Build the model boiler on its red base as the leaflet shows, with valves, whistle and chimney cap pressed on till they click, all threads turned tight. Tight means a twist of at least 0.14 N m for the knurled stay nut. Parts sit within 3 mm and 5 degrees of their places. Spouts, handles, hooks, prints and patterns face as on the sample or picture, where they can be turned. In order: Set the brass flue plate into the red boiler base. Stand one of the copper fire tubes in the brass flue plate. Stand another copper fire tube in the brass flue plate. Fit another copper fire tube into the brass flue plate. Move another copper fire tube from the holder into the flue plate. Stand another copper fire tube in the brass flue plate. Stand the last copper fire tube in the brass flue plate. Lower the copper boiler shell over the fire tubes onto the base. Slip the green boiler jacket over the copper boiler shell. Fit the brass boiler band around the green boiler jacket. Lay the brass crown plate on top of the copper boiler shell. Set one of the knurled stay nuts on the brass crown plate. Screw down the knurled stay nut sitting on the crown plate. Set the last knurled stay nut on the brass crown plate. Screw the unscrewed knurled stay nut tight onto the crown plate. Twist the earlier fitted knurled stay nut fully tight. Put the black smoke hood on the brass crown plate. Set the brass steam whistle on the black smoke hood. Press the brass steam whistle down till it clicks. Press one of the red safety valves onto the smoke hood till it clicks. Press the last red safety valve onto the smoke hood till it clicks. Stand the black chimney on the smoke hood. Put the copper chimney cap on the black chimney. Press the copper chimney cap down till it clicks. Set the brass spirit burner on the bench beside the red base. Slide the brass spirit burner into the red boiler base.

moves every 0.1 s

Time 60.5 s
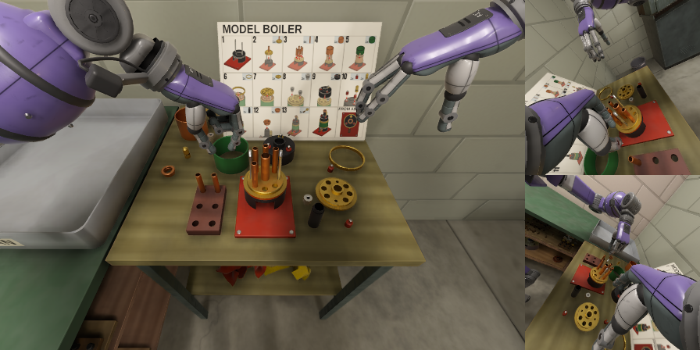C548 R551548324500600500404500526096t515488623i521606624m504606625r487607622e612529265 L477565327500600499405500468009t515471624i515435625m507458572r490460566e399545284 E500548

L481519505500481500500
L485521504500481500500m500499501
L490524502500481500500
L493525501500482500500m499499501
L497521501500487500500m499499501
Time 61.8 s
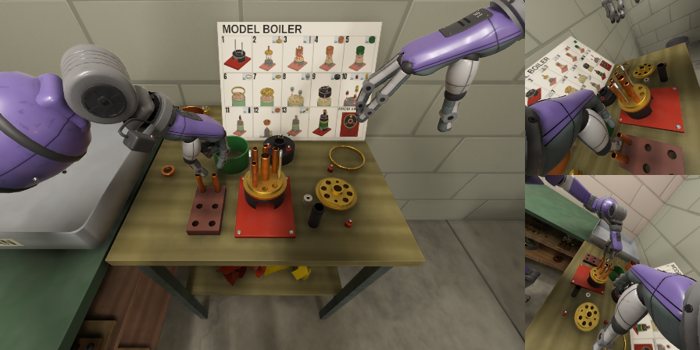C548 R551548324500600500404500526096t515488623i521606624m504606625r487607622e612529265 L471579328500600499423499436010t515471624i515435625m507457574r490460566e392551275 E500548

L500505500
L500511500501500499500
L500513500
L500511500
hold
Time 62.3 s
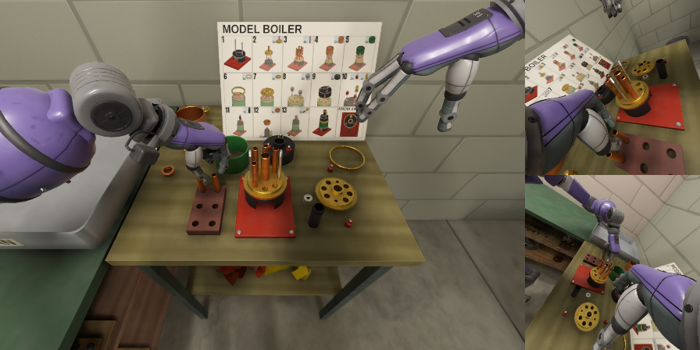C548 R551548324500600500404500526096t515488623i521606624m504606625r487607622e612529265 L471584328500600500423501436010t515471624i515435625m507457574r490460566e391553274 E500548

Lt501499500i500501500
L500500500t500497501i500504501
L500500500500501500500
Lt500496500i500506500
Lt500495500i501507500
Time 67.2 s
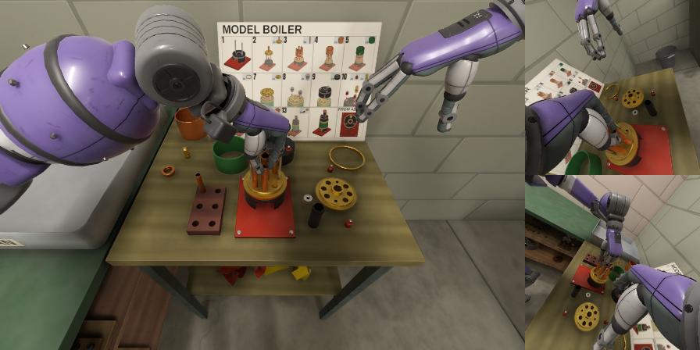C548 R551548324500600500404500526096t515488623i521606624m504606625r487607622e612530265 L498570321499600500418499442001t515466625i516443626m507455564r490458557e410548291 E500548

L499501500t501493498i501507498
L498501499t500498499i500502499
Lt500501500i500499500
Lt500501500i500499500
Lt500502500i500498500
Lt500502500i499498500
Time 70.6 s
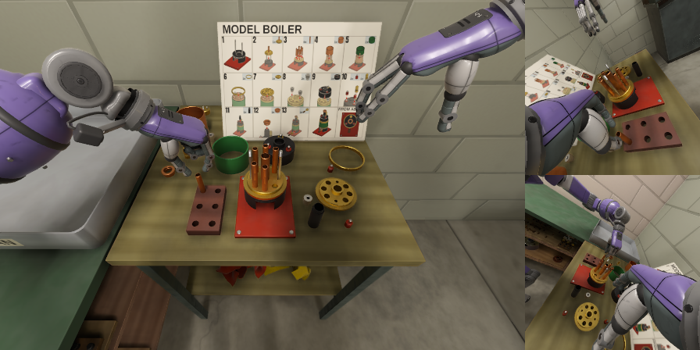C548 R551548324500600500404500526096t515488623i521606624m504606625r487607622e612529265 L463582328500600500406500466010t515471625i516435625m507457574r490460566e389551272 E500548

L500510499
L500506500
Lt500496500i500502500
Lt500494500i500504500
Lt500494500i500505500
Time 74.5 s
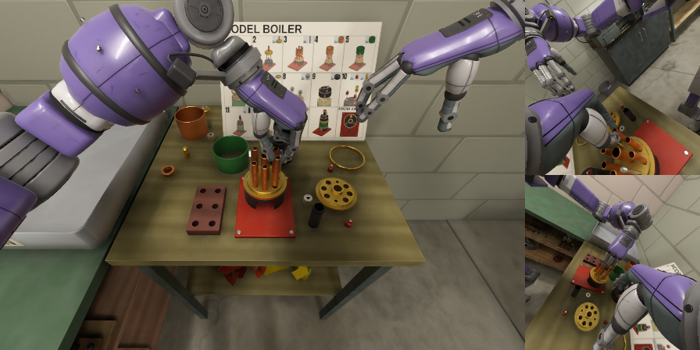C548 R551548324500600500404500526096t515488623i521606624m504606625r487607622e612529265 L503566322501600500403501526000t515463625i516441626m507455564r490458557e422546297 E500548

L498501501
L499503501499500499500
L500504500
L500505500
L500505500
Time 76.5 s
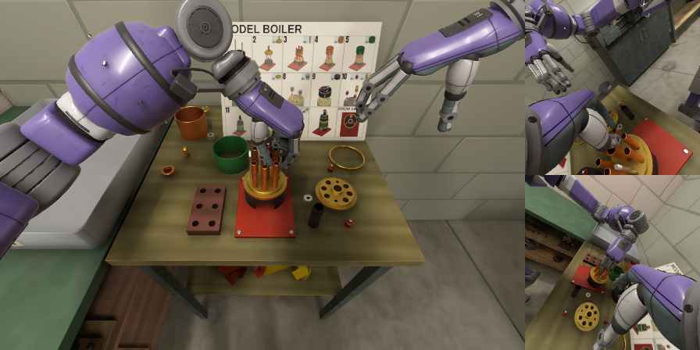C548 R551548324500600500404500526096t515488623i521606624m504606625r487607622e612529265 L503570323502600499403502526006t516467624i516437626m507455564r490458557e422549296 E500548

L500495500t500502500
L500490500
L500486500
L500485500t500501500m500500502r500501503
L500487500t499500500r500501505
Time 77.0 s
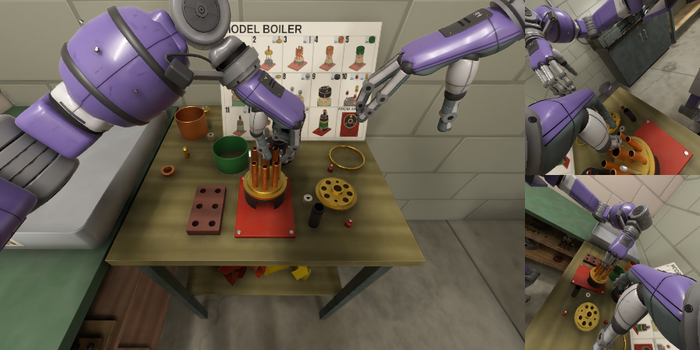C548 R551548324500600500404500526096t515488623i521606624m504606625r487607622e612529265 L503565323502600499403502526008t516469624i516437626m507455564r490458557e422547297 E500548

L500491500i499500500m500501507r500502506
L500495500m499500505r500501505
Lm499499504r500500504
Lm500500502
Lm500500502
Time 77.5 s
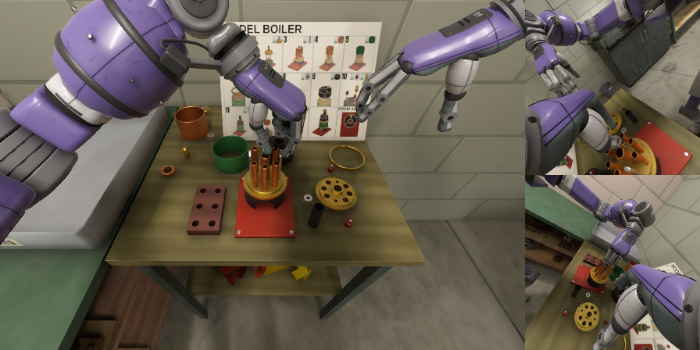C548 R551548324500600500404500526096t515488623i521606624m504606625r487607622e612529265 L503563323502600499403502526007t515469624i515437626m506456571r490459565e423545298 E500548

Lm500501503r500500501
Lt500505501i500494501m500501507
Lt500517502i499480502m499496523
Lt500532501i505467501m498473543
Lt500536498i505468498m498446543
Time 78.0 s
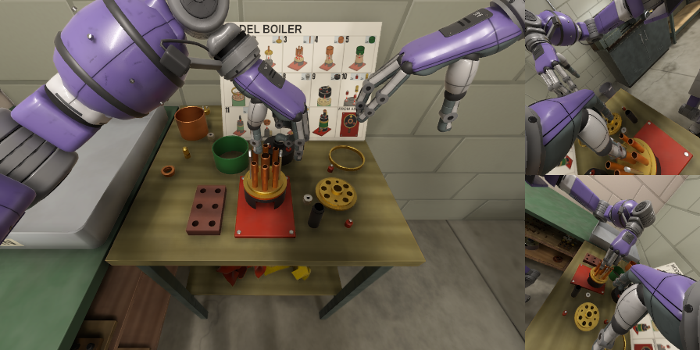C548 R551548324500600500404500526096t515488623i521606624m504606625r487607622e612529265 L503563323502600499403502526053t515493627i517409628m504442611r490459566e423545298 E500548

Lt500526496i506478496m501445525
Li505490497m502467506
Lm502486500
hold
hold
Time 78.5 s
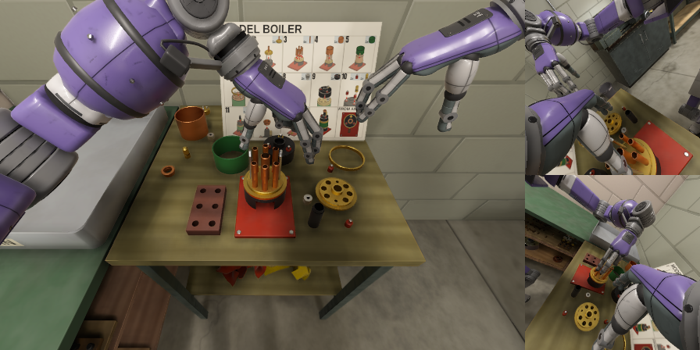C548 R551548324500600500404500526096t515488623i521606624m504606625r487607622e612529265 L503563323502600499403502526096t515512623i523394624m506394625r490459566e423545298 E500548

L498495503500497500500t500498501i500502501m500501500e496494500
L494491507500493500500
L487494515500489500500
L480501523500485500500
L475507528500483500500
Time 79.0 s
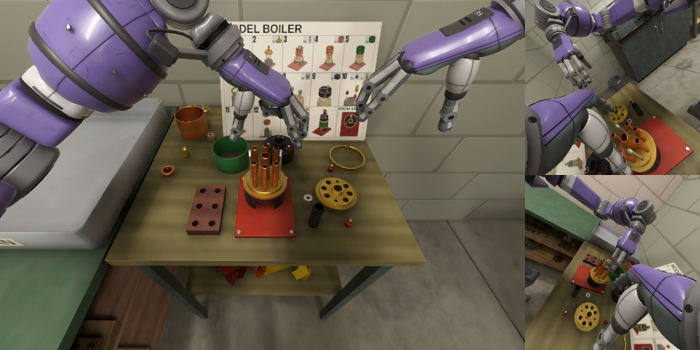C548 R551548324500600500404500526096t515488623i521606624m504606625r487607622e612529265 L497561330502600499400502508096t515510624i523396625m506395625r490459566e419543297 E500548

L473509530501481500500
L473510530501481501500
L475510529500482501500
L474510529500482500500
L474510530500481500500
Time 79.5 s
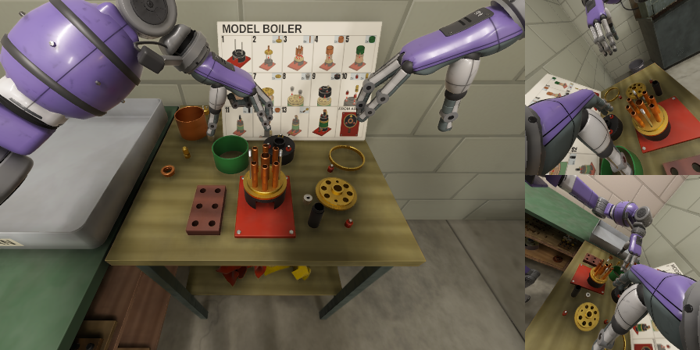C548 R551548324500600500404500526096t515488623i521606624m504606625r487607622e612529265 L483566345502600500403501476096t515510624i523396625m506395625r490459566e411544293 E500548

L473509530500481501500
L475509529501482501500e492496496
L474509529501482500500
L474509530500481500500
L473510530500481500500
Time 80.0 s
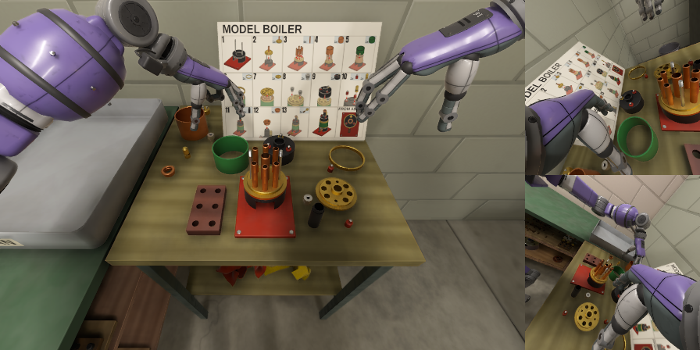C548 R551548324500600500404500526096t515488623i521606624m504606625r487607622e612529265 L470571360501600500416501445096t515510624i523396625m506395625r490459566e408544291 E500548

L475510530501482501500
L475510529501482501500
L475509529500482501500
L474509529500481500500
L474509530500481500500
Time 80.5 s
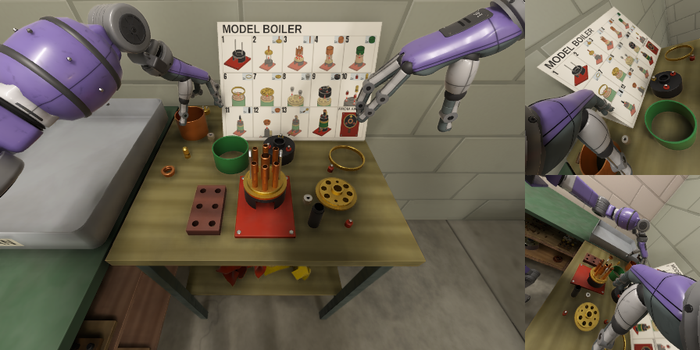C548 R551548324500600500404500526096t515488623i521606624m504606625r487607622e612529265 L456576375501600500439500421096t515510624i523396625m506395625r490459566e410544292 E500548

L474510530500481501500
L475509529501482501500
L478508525501484501500
L481507522501487500500
L488507515500491500500
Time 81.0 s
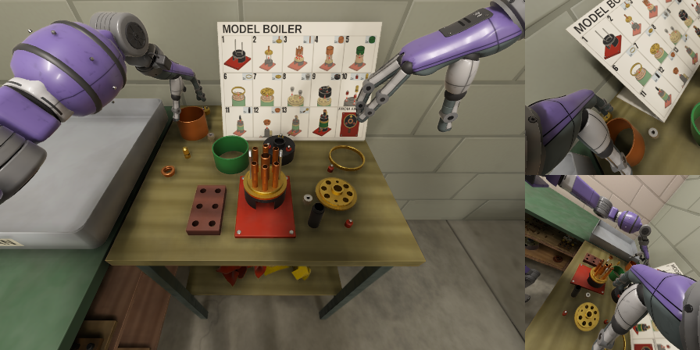C548 R551548324500600500404500526096t515488623i521606624m504606625r487607622e612529265 L445580388500600500463500407096t515510624i523396625m506395625r490459566e416542295 E500548

L492508510500495500500
L497505504
hold
hold
hold
L500507500
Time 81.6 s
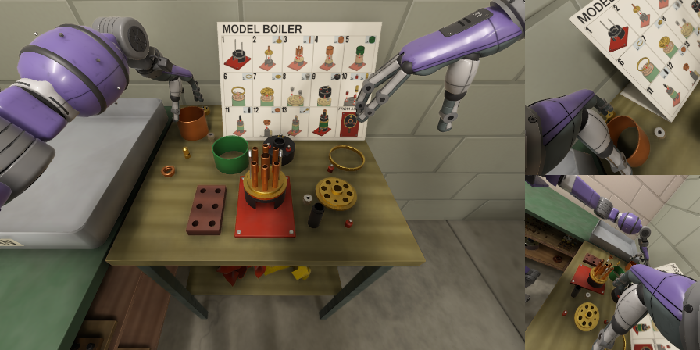C548 R551548324500600500404500526096t515488623i521606624m504606625r487607622e612529265 L444582390500600500465500406096t515510624i523396625m506395625r490459566e418542296 E500548

L500513500
L500516500
L500512500
L500507500
Lt500496501i500502501m500502500
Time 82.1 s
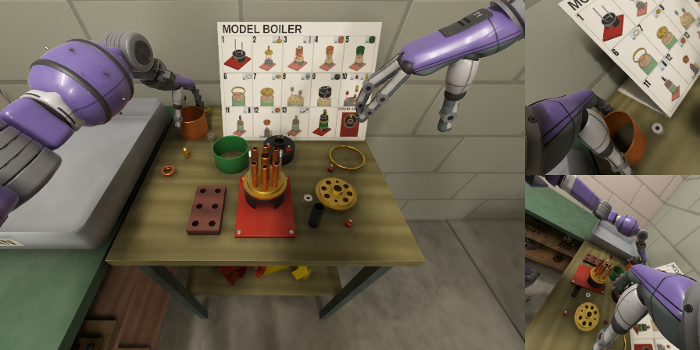C548 R551548324500600500404500526096t515488623i521606624m504606625r487607622e612529265 L444588390500600500465500406096t515510624i523396625m506396625r490459566e418545296 E500548

Lt500494501i500505501m500505500
Li500504500
Li500503500m500505500
Lt501502500i500503500m500505500
Li500504500m500505500
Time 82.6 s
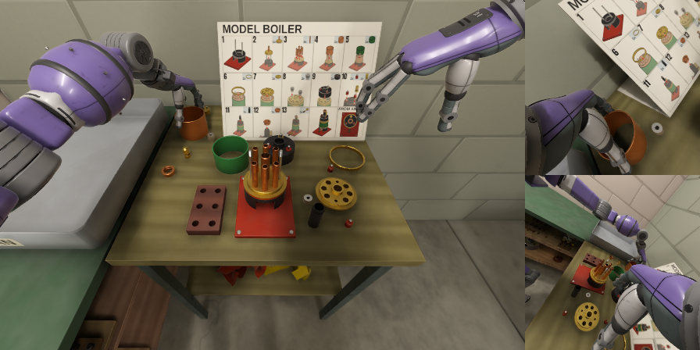C548 R551548324500600500404500526096t515488623i521606624m504606625r487607622e612529265 L444588390500600500465500406089t515507624i523403626m506404625r490459566e418545296 E500548

Lm500505500
Li501503500m500505500
Li501504500m500505500
Li500504500m500499500
Li500504500m500498500
Lt500498501i500499500m500501500
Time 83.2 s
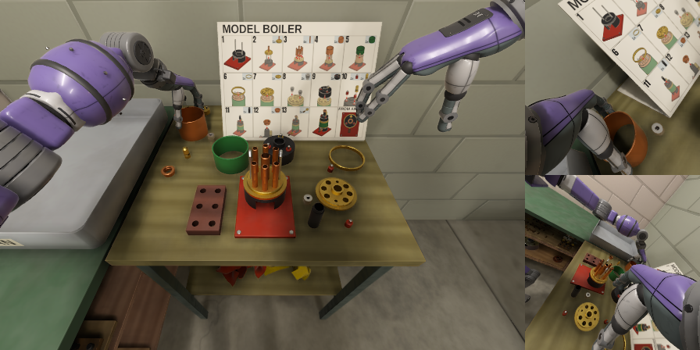C548 R551548324500600500404500526096t515488623i521606624m504606625r487607622e612529265 L444588390500600500465500406086t515509624i524409626m506406625r490459566e418545296 E500548

Lt500487503i500504501m500508500r500500499
Lt500475503i499510500m500513499r500500497
Lt500468502i499515500m500515498
Lt500471502r500500497
Li499515500m500516498r500500497
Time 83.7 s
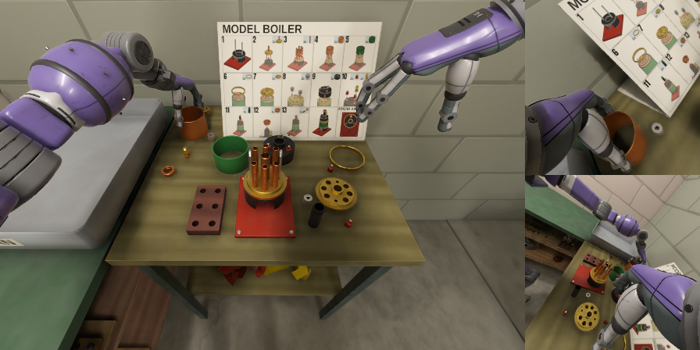C548 R551548324500600500404500526096t515488623i521606624m504606625r487607622e612529265 L444588390500600500465500406079t515503625i524409626m506409625r490459563e418545296 E500548

hold
L500499500r500500497
L501492500
L502482499500501501500r500499497
L508469492e490487498
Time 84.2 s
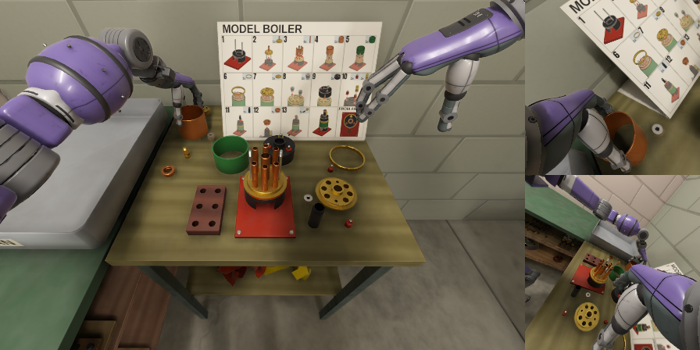C548 R551548324500600500404500526096t515488623i521606624m504606625r487607622e612529265 L444585390500600500465499406079t515503625i524409626m506409625r490459558e418544296 E500548

L515461483e483487493
L524464472500501499500t501473502r500499498e479490491
L531470465500502499500
L535475460
L536475459
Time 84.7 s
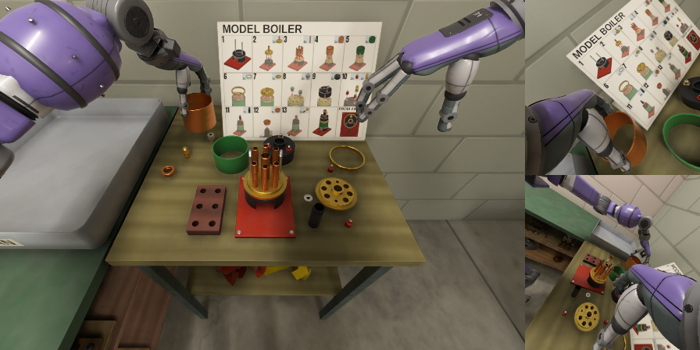C548 R551548324500600500404500526096t515488623i521606624m504606625r487607622e612529265 L457569375500600500463500407079t515503625i524409626m506409625r490458556e409540292 E500548

L535476460499501500500
L535476460499502500500
L536475460
L535475461500502499500
L535475461
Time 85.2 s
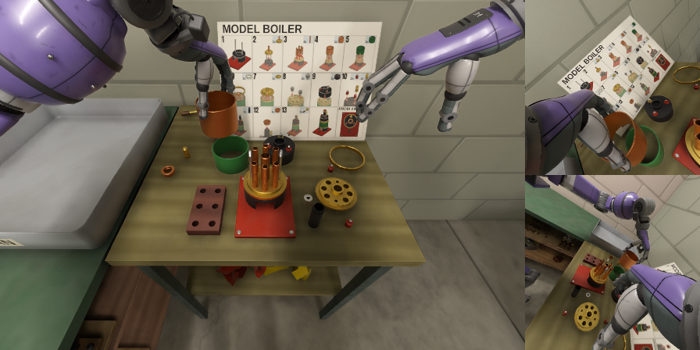C548 R551548324500600500404500526096t515488623i521606624m504606625r487607622e612529265 L474558355500600501461500408079t515503625i524409626m506409625r490458556e408537292 E500548

L535476461e510486507
L535476461499501500500
L535476460499502500500
L531480465
L527484469500501500500t502474502i498515500r500499500
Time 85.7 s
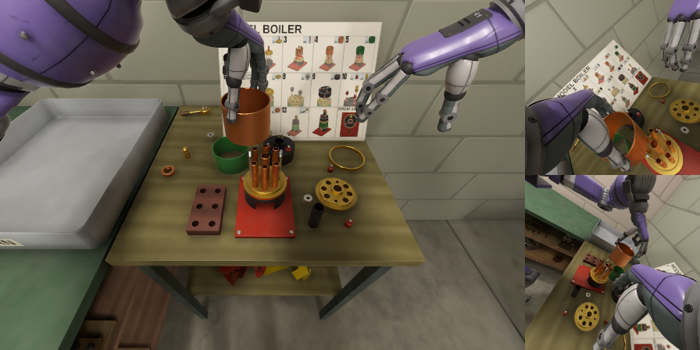C548 R551548324500600500404500526096t515488623i521606624m504606625r487607622e612529265 L491547336500600500459500409079t515503626i524409626m506409625r490458556e415531296 E500548

L522495476
L515506483499501500500
L508513490499501500500
L503513496
L500508499t499474502m500515498
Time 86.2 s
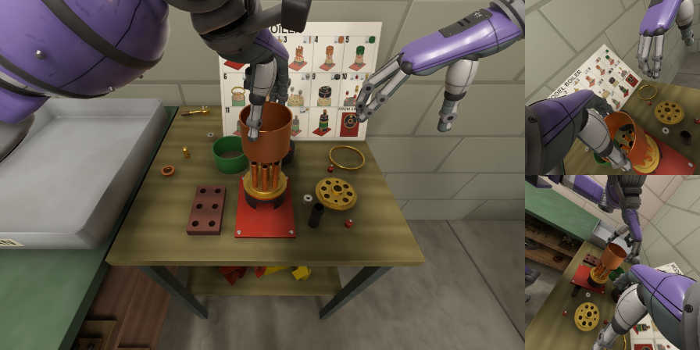C548 R551548324500600500404500526096t515488623i521606624m504606625r487607622e612529265 L498549328500600500458500409079t516503626i524410626m506410626r490457556e419531298 E500548

L500502500
hold
hold
hold
hold
hold
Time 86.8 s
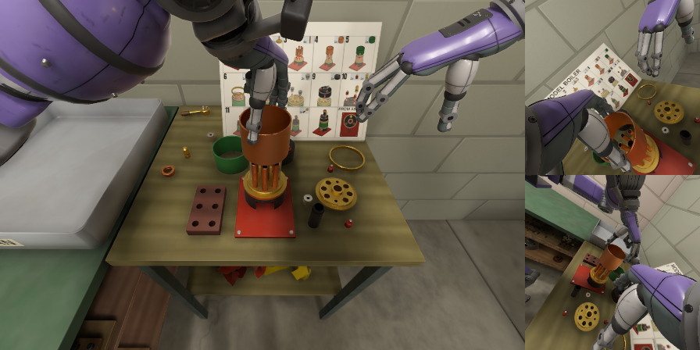C548 R551548324500600500404500526096t515488623i521606624m504606625r487607622e612529265 L498550328500600500458500409079t516504625i524410626m506410626r490457556e419532298 E500548

L501499501499500501500
L501500502
L501505501499500501500
L500511500
L499518500
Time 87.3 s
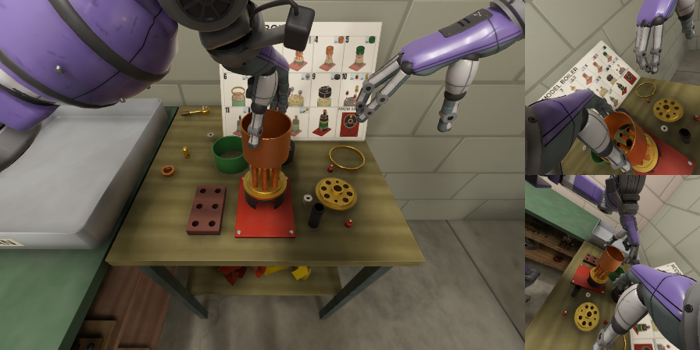C548 R551548324500600500404500526096t515488623i521606624m504606625r487607622e612529265 L499553328498600498458498409079t516504625i524410626m506410626r490457556e420533298 E500548

L499523501e494512497
L500526500e495513497
L500526500e496513497
L500522500t499474502i499514500e496512497
L500518500
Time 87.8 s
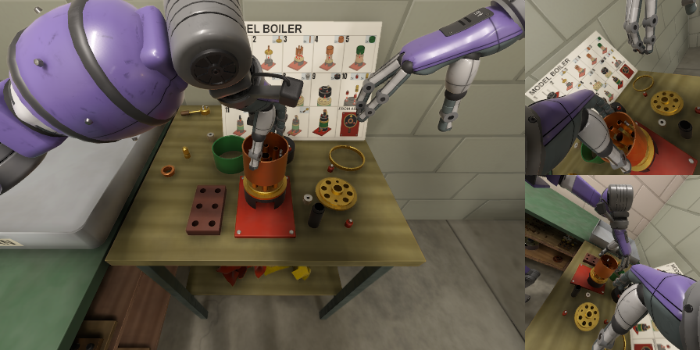C548 R551548324500600500404500526096t515488623i521606624m504606625r487607622e612529265 L498566328499600498458498409079t515504625i524410626m506409626r490457556e417539296 E500548

L500513499
L500509499
L500504500
hold
hold
hold
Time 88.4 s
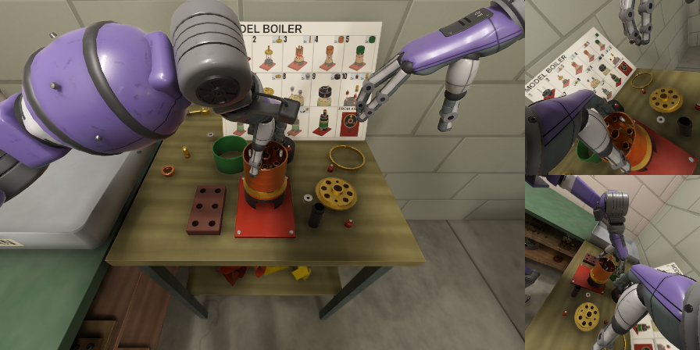C548 R551548324500600500404500526096t515488623i521606624m504606625r487607622e612529265 L498570328499600498458498409079t515504625i524410626m506409626r490457556e417542296 E500548

hold
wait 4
L501500499499500499500
L501502499
L500504500500500500500
L500504500
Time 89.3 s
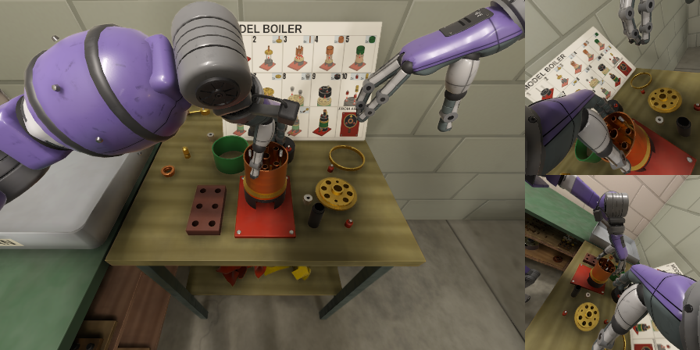C548 R551548324500600500404500526096t515488623i521606624m504606625r487607622e612529265 L499571328499600498458498409079t515504625i524410626m506409626r490457556e416543296 E500548

L500505500
L500505500
hold
L500501500
hold
hold
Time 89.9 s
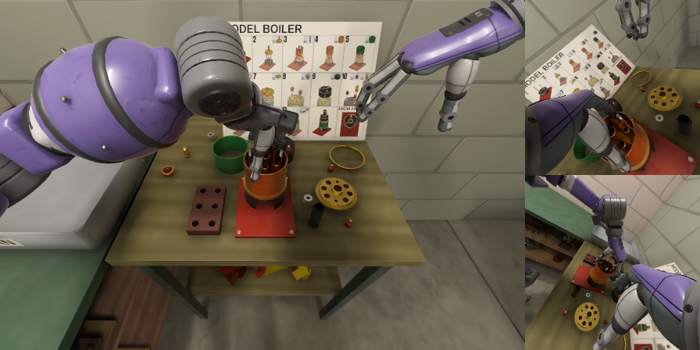C548 R551548324500600500404500526096t515488623i521606624m504606625r487607622e612529265 L499573328499600498458498409079t515504625i524410626m506409626r490457556e416544295 E500548

L500500499t500481502i499511500m500511499
Lt500494501i500504500m500504500
Lt500501500i500499500m500499500
Li500498500
L500500500t500501500i500498500m500498500
Lt500501500i500498500m500498500
Lt500502499i500497500m500497500
Lt500501500
Li500498500m500498500
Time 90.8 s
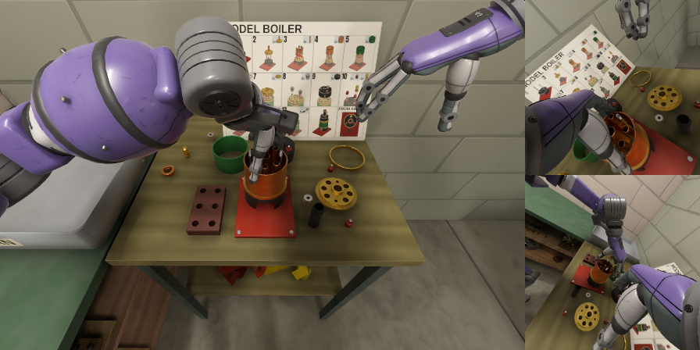C548 R551548324500600500404500526096t515488623i521606624m504606625r487607622e612529265 L499573328499600498458498409089t514509624i524405626m506405626r490457556e416544295 E500548

Li500494500m500494500r500502505
Lr500501505
Lt500499501r500501505
L500499500r500501505
L500492500r500501505
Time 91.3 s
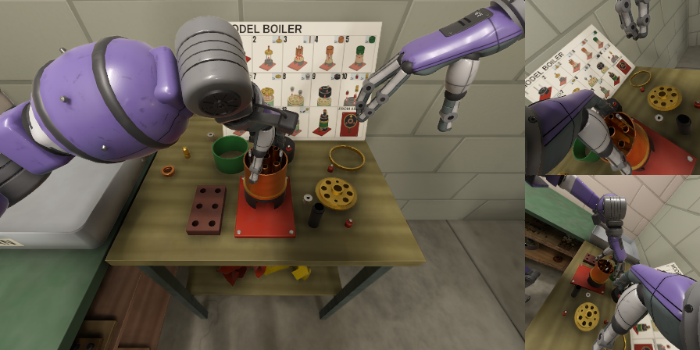C548 R551548324500600500404500526096t515488623i521606624m504606625r487607622e612529265 L499573328499600498458498409094t515508624i524399626m506399626r490459563e416544295 E500548

L499484501500501500500r500501503
L496482505500504500500r500501502
L492486510500508500500t500503499i500497499m500496500
L486497518500512500500t500504499i500496499m500495500
L481507525500515499500
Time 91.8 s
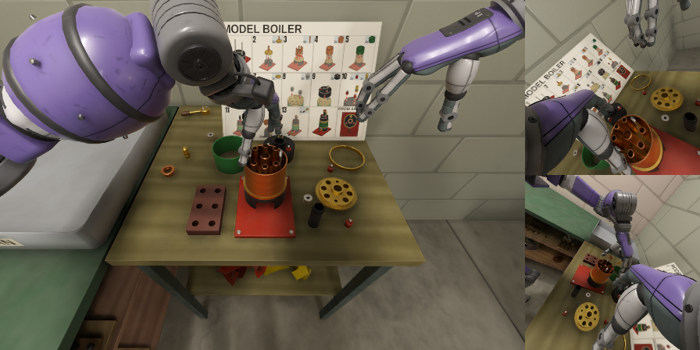C548 R551548324500600500404500526096t515488623i521606624m504606625r487607622e612529265 L495567333499600498446498416096t515511624i524395625m506395626r490460566e414541295 E500548

L478514528500517499500
L477515529501518499500
L478516528501519500500
L478517529501519500500e494504495
L478516529501518499500e498503498
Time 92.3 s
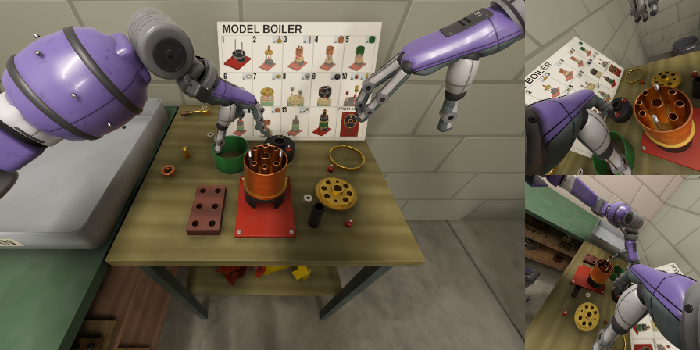C548 R551548324500600500404500526096t515488623i521606624m504606625r487607622e612530265 L483575348499600499422499437096t515511623i524395625m506394626r490460566e408545290 E500548

L478516528501518499500
L482518522501517500500
L488519516501514500500
L493517509501509500500
L497513504501505500500
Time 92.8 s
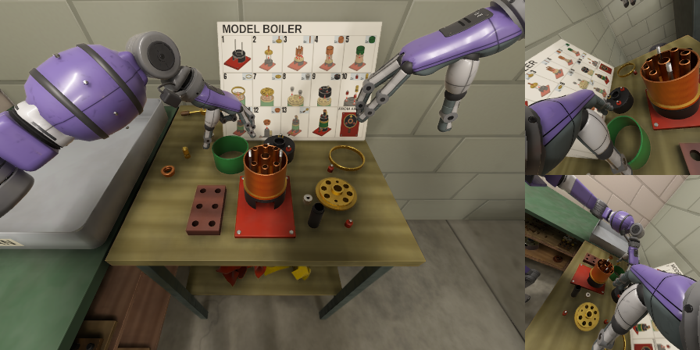C548 R551548324500600500404500526096t515488623i521606624m504606625r487607622e612529265 L476584357500600500410500457096t515511623i524395625m506394626r490460566e410548291 E500548

L499507501
L500503500500501500500
L500500500
hold
L500500500
L500505500
